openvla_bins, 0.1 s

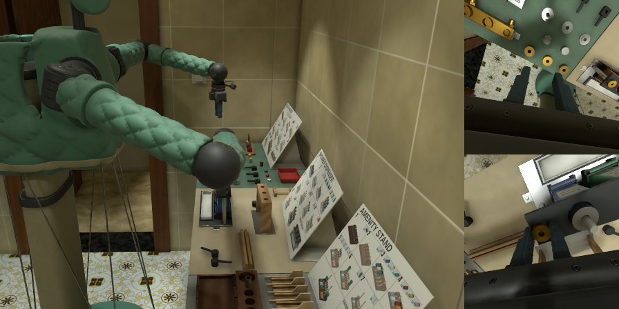R -30 140 1565, -2 94 35, 11 -35 93, 24. L -67 -199 2013, -1 93 36, 32 34 -88, 35. Base. Camera 835, 1 -94 -35

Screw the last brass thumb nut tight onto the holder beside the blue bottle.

128 128 128 127 170 143 0 128 128 128 128 128 128 81 128 128 128
